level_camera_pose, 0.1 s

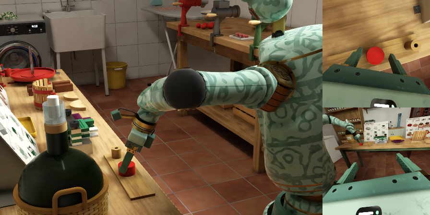R 330 465 1719, -84 7 -54, -54 -13 83, 110. L -114 560 1169, -42 91 5, 11 0 99, 76. Base. Camera 603, -1 32 95, 100 2 0
R583616680416507446446487583110 L472640542458591505511500599076 B500500500

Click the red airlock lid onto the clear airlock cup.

L471643542458591505511500599076
